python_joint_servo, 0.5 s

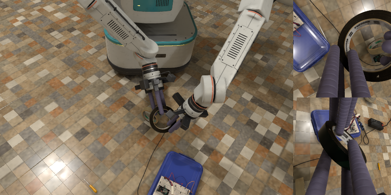R joints 121 15 39 119 14 57 28, 639 -7 221, 75 21 -63, 64 2 77, 32. L joints 111 16 42 73 137 58 -47, 697 33 197, -4 -39 -92, -81 -53 25, 18. Torso joints 41. Camera 1142 -127 915, -64 8 -77, 7 100 4
right.servo_j([2.105, 0.270, 0.689, 2.072, 0.242, 0.989, 0.484])
right.gripper.move(0.032)
left.servo_j([1.937, 0.274, 0.724, 1.278, 2.384, 1.007, -0.819])
left.gripper.move(0.018)
torso.move(0.041)

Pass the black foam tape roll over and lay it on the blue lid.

right.servo_j([2.107, 0.274, 0.688, 2.074, 0.240, 0.980, 0.481])
right.gripper.move(0.060)
left.gripper.move(0.014)
